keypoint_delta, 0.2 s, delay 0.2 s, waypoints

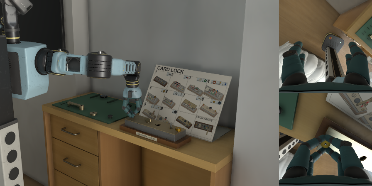R -32 541 1547, 0 100 0, 98 0 -21, 0, tips 18 -5 131, 19 5 131, -19 5 131, -19 -5 130. L -719 356 1912, 0 100 0, 100 0 -8, 112, tips 19 66 131, 19 -66 131, -19 -66 131, -19 66 131. Base. Camera 613, 0 27 96, 100 0 0

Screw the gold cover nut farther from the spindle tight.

R499499500516500516485500485t500526483i500462469m500463470r500534472 L500500501499501497499500500 B500500500
